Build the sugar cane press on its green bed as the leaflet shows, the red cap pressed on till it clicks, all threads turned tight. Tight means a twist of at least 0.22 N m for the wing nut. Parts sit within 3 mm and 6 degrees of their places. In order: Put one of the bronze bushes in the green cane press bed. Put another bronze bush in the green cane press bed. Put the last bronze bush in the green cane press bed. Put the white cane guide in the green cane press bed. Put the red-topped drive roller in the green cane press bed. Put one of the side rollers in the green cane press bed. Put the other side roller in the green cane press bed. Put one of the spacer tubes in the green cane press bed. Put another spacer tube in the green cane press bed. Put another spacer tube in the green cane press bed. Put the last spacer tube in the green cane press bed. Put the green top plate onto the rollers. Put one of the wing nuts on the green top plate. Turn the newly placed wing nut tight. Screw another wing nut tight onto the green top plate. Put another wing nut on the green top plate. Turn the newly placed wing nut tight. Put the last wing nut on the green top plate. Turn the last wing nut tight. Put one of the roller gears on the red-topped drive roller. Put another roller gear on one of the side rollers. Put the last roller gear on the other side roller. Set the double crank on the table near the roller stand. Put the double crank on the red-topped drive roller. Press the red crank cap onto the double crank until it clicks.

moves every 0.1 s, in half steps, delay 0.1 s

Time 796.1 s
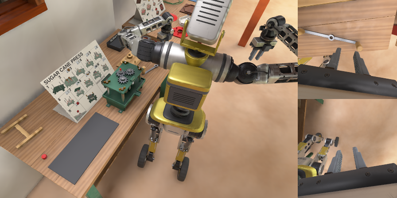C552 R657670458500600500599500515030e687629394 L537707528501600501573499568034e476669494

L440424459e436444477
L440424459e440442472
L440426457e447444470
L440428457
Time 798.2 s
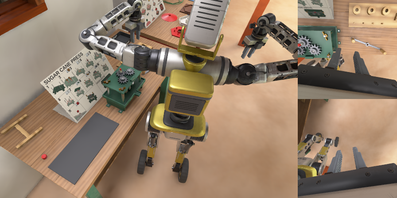C552 R646670463500600500596500529030e685629402 L488671487500600500562500578034e436644452

B467498571
R500500500 B467498571
B468498567
B471498560
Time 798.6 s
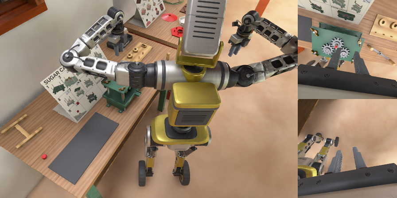C552 R628670467500600500587499549030e679629415 L468671456500600500543500590034e425644411

B476499550
B482499539
B489499525
R502500501 L501500503 B495500511
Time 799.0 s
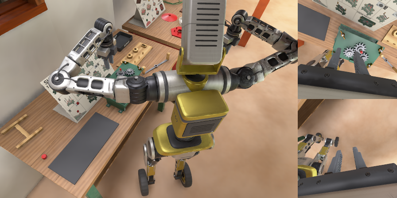C552 R616670466500600500579499561030e673629424 L459671433500600500530500595034e424644379

R504500501 L503500505 B500500508
R502500501 B503500516
L498500499 B505500530
R497500501 B506501544
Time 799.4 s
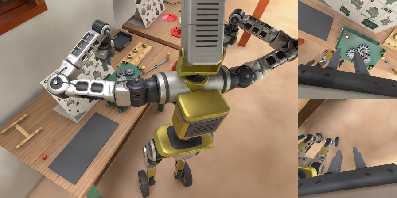C552 R612670469500600500577500564030e671629428 L457671429500600500526500597034e424644373

B507501555
B508500562
B509500568
R500500500 L500500500 B510501572
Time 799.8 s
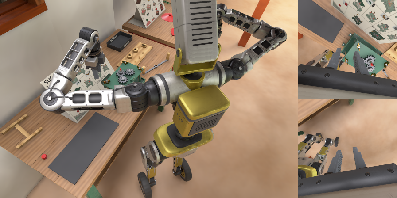C552 R592670481500600500564500577030e659629449 L447671414500600500509500600034e424644355

R498500499 B510501573
B510501572
B509500568
B508500561
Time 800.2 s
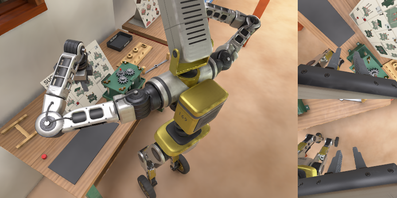C552 R565670490500600500546500589030e637629474 L438671393500600500486500599034e428644330

B507500552
B506501541
B504501529
R502500501 B502500516
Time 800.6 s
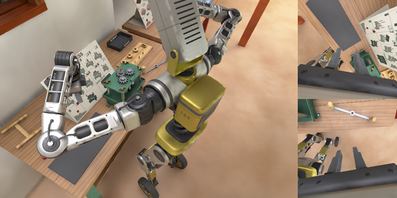C552 R546670493500600500532500595030e618629489 L434671378500600500472500596034e435644313

R504500499 L501500503
hold
hold
hold
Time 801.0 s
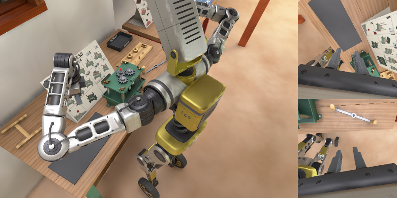C552 R544670494500600500530500595030e615629491 L434671377500600500470500596034e437644311

R496512505500492500500
R492524512500484500500
R486538518500476500500
R480548523500468500512
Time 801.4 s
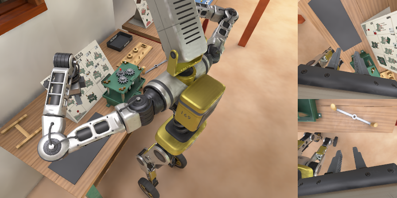C552 R543674495500600500522500598030e614630492 L434671377500600500470500595034e437644311

R479552525500464500500
R479552525500464500500
R479554527500464500500
R479554527502464501500
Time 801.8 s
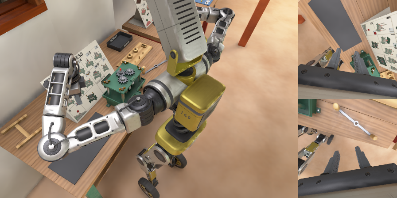C552 R538685501500600500495500600042e610631494 L434671377500600500470500595034e437644311

R479554527502464501500
R479554525500464500500e475502511
R479554525500464500500e469498511
R477554526502464501500
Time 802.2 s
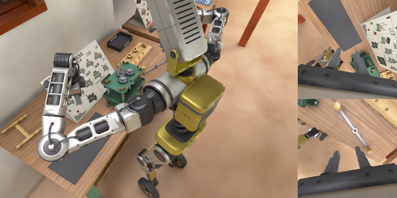C552 R533698507501600500468500595042e605632497 L434671377500600500470500595034e437644311

R477554526499464502500
R479554527499464502500
R481560527502464501500
R480568523502466501500
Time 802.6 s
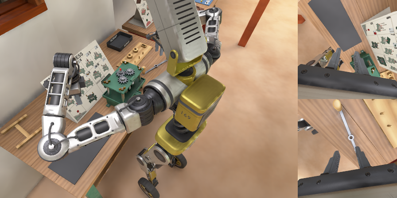C552 R529710512500600500443500582042e597633499 L434671377500600500470500595034e437644311

R487578515500478500500
R496582507500492500500
R499574502
R500562500e482518503
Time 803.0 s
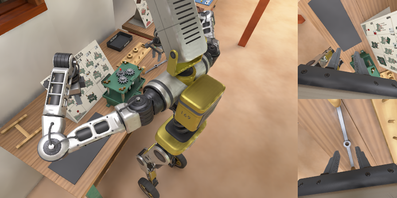C552 R526727515501600500432500573042e590639501 L434671377500600500470500595034e437644311

R500546500e484512503
R500530500e489508503
R502514501
hold
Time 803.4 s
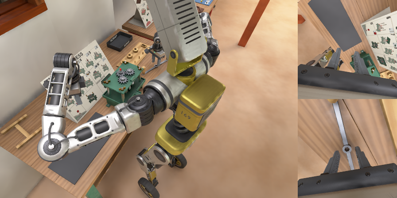C552 R527737515500600500432500574042e586642502 L434671377500600500470500595034e437644311

hold
hold
R500516500500498500500
R502530501
R502532501
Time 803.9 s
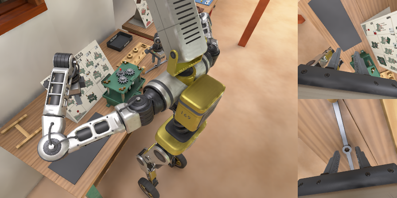C552 R527738515500600500432500573042e585643502 L434671377500600500470500595034e437644311

R502524501499500502500
R502512501
Re504508499
R500500500
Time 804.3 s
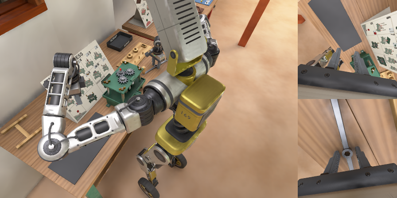C552 R527743515500600500431500573042e584646502 L434671377500600500470500595034e437644311

R500502500500500500460
R500500500500500500460
R500500500500500500460
hold
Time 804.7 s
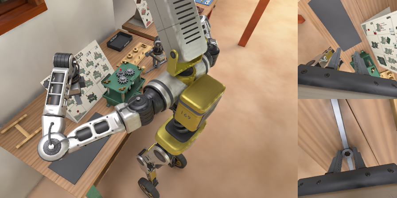C552 R527743515500600500431500573028e585647502 L434671377500600500470500595034e437644311

R500496500
R498478499
R495456496
R489432488500498500500
R482416477500496500500
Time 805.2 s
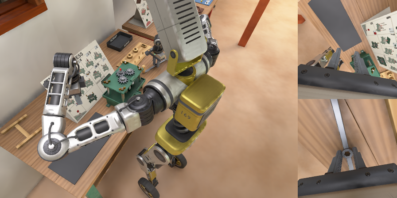C552 R527739515500600500431500573028e586645502 L434671377500600500470500595034e437644311

R478406472500496500500
R476404471498496499500
R476404469498496499500
R474404469500496500500e495458496
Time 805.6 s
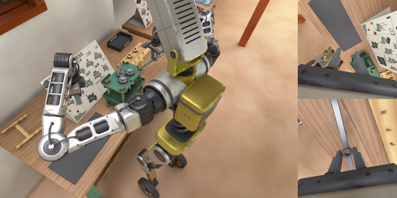C552 R522719510500600500429500571028e589638501 L434671377500600500470500595034e437644311

R473406468500496500500
R470408463500494500500
R463420452500492500500
R453432443501492498500
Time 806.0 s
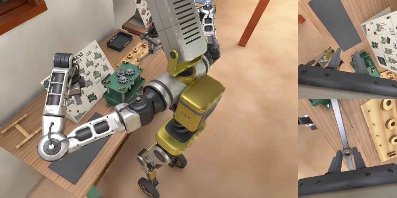C552 R516699502499600500427499568028e587629500 L434671377500600500470500595034e437644311

R444446433499490497500
R439456428498490499500e435468492
R440462426499490502500e433466487
R440466426499490502500
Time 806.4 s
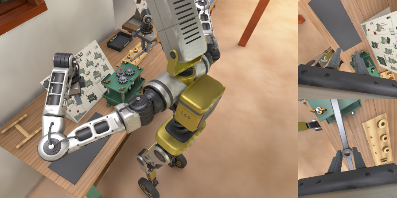C552 R504686488501600500422500563028e575622499 L434671377500600500470500595034e437644311

R437476423500488500500
R435486422500488500500
R436494420500488500500
R437498421499490502500
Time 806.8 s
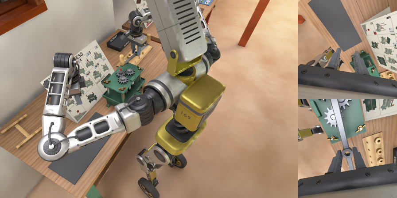C552 R490681471500600501417500556028e558618495 L434671377500600500470500595034e437644311

R440500426499490502500e424492461
R443502431500490500500
R452506442500490500500
R464510455
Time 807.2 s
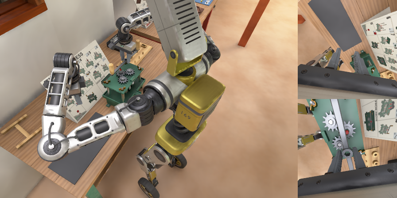C552 R477681455500600501413500549028e541616486 L434671377500600500470500595034e437644311

R479514474499496502500
R490514486
R497510495
R498502499
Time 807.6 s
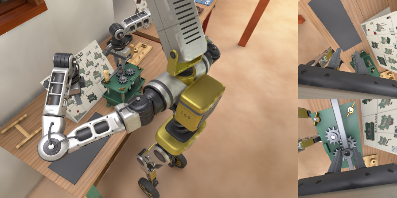C552 R471685448500600500411500546028e534618482 L434671377500600500470500595034e437644311

hold
hold
hold
R501502503
R501506504500502500500
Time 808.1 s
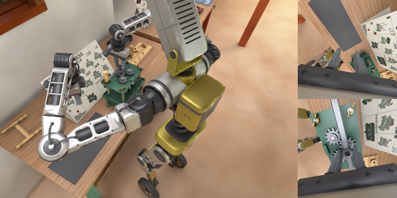C552 R471685448500600500411500546028e533619482 L434671377500600500470500595034e437644311

R501508503
R499508502
R500508500
R500508500
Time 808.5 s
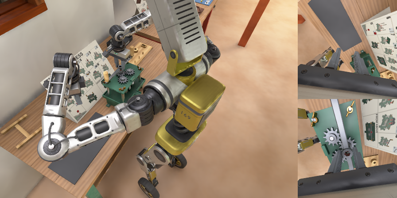C552 R471687448500600500412500547028e533620483 L434671377500600500470500595034e437644311

R503508499
R501508498
R500508500
R500508500
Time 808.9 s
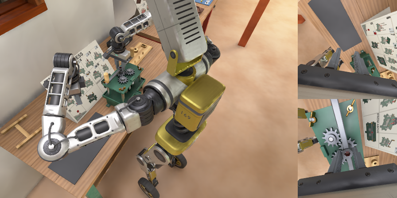C552 R471689448500600500412500547028e533621483 L434671377500600500470500595034e437644311

R500508500
R500508500
R500508500
R500506500
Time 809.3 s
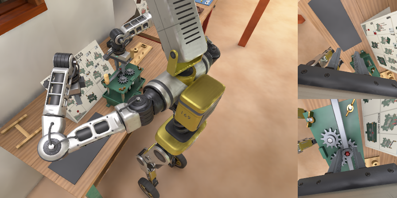C552 R471692448500600500412500547028e533622483 L434671377500600500470500595034e437644311

R500508500
R500508500
R500498500
hold
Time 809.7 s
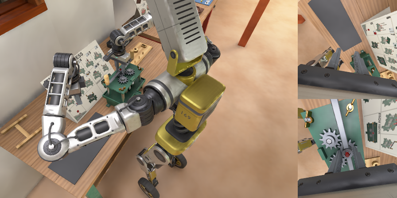C552 R471693448500600500412500547028e532623483 L434671377500600500470500595034e437644311

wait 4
R502498501500500500510 L499502497
R502500501 L485510489500506500500
R502496501 L469522477500516500504
R504480501 L453536464500524500500
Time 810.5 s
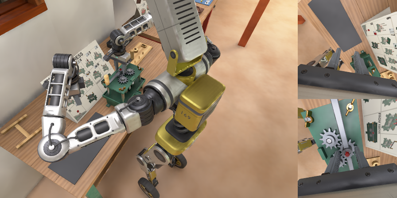C552 R471693448500600500412500547038e533623483 L433672376500600500472500596034e438644309

R511460506 L439548455500528500500
R532444519 L434558451500530500500
R552436534 L433562449499532502500
R564434542 L434564451501532503500
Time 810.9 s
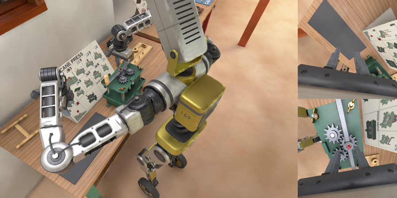C552 R475685450500600500412500547038e537619485 L421682367501600500492500600038e443644301

R570438544 L438568452502530501500
R579452549 L439572455499528502500
R586466553e596490529 L440576457499528502500
R589482556e601500527 L442578458499528502500
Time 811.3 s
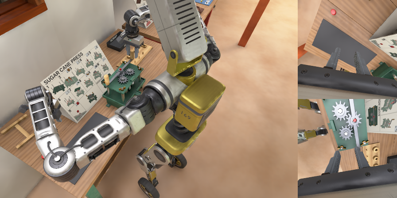C552 R490672460499600500412499547038e555614492 L406697356501600500515500599038e447643297

R591494557e602514523 L444578459499526502500
R591500557e604522517 L445580461502526501500
R590502559e606528511 L447580462502526501500
R590502559e604530502 L449578464499524502500
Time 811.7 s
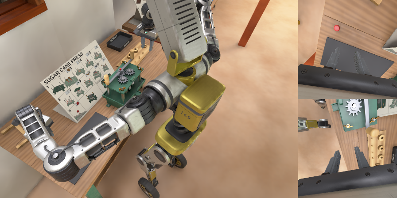C552 R510669472499600500412499547038e578616497 L394715347501600500535500594038e445646298

R593502558 L454574468499522502500
R590502554 L464564476500516500500
R582502552 L476554484500510500500
R569504546 L487542494501506503500
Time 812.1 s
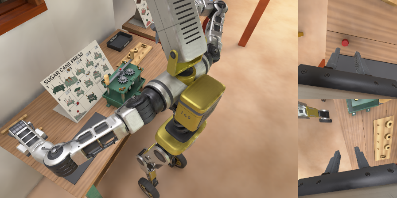C552 R530670484499600500412499547038e601624496 L384730339501600500550500587038e442652304

R555506537 L496530501
R540504526 L499516502
R526502517 L501506503500500500500
R514502509 L499500502
